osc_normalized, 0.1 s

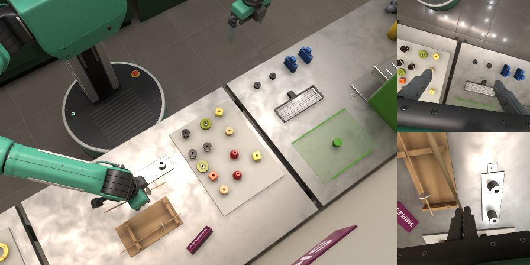R 684 -179 905, 4 19 -98, -100 5 -3, 3. L 522 360 1123, 0 0 -100, 0 100 0, 110. Base. Camera 956 -197 1936, -29 26 -92, 63 78 2

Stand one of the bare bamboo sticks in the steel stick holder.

[-0.023, 0.013, 0.024, -0.114, 0.005, 0.011, 1.00, 0.000, 0.000, 0.000, 0.000, 0.000, 0.000, -1.00, 0.000, 0.000, 0.000]
